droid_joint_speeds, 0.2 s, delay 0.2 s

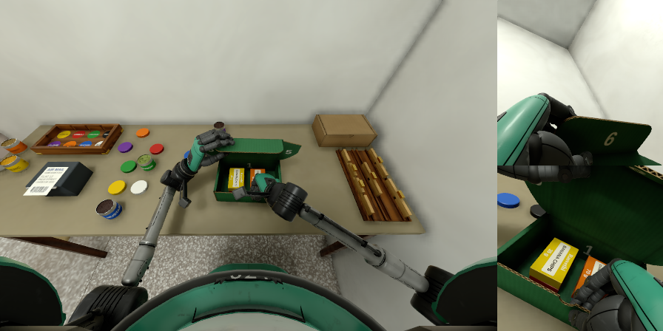R joints 12 33 -50 128 2 -74 67, 360 -18 843, 1 27 -96, 100 0 1, 0, tips 16 43 123, 21 55 125, 4 55 124, -13 55 121, -27 53 110. L joints 6 7 -3 86 137 -74 -108, 448 55 986, 36 -93 0, 1 1 -100, 16, tips 13 -34 124, 22 -66 126, 4 -65 126, -13 -64 123, -29 -59 109. Torso joints 298. Base. Head 0 49. Camera 107 0 1345, 60 0 -80, 0 -100 0

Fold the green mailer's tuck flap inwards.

[0.00, 0.00, 0.00, 0.00, 0.00, 0.00, 0.00, 1.00, 0.000, 0.000, 0.000, 0.000, 0.000, 0.000, 0.000, 0.000, 0.000, 0.000, 0.000, 0.000, 0.000, 0.000, 0.000, -0.23, 0.33, 0.14, 0.23, 0.17, 0.11, 0.34, 0.25, 0.004, 0.058, -0.002, -0.004, -0.081, -0.012, 0.000, -0.046, 0.000, -0.001, -0.056, 0.002, 0.002, -0.045, 0.001, 0.000, 0.000, 0.000, 0.00, 0.00, 0.00]
